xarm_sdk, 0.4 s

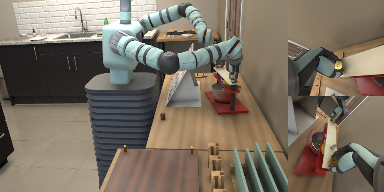R 586 -218 176, 0 0 -100, 34 94 0, 23, tips 13 21 105, 21 56 106, 6 58 106. L 542 36 174, 0 1 -100, -77 -64 0, 22, tips 13 -20 105, 20 -56 106, 5 -55 106. Base. Camera 391 -1502 605, -17 91 -36, 98 16 -7
right.set_servo_cartesian([585.7, -217.5, 175.8, 179.9, 0.1, 160.2])
right.set_gripper_position(239)
right.move_thumb(12.7, 21.5, 105.0)
right.move_index(21.1, 55.7, 106.5)
right.move_middle(5.8, 57.8, 105.7)
left.set_servo_cartesian([541.9, 36.2, 174.2, -180.0, 0.4, -50.2])
left.set_gripper_position(234)
left.move_thumb(12.9, -20.3, 104.7)
left.move_index(19.9, -55.6, 105.9)
left.move_middle(5.3, -54.5, 105.8)
base.move(0.0, 0.0, 0.0)

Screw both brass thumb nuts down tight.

right.set_servo_cartesian([585.5, -217.5, 175.1, 180.2, -0.1, 126.2])
right.set_gripper_position(58)
right.move_thumb(14.1, 32.5, 101.9)
right.move_index(19.3, 49.8, 104.0)
right.move_middle(4.8, 52.9, 103.6)
left.set_servo_cartesian([541.8, 36.7, 173.7, -180.2, 0.1, -87.9])
left.set_gripper_position(56)
left.move_thumb(13.4, -29.9, 102.0)
left.move_index(19.0, -49.5, 104.1)
left.move_middle(5.3, -49.1, 103.6)
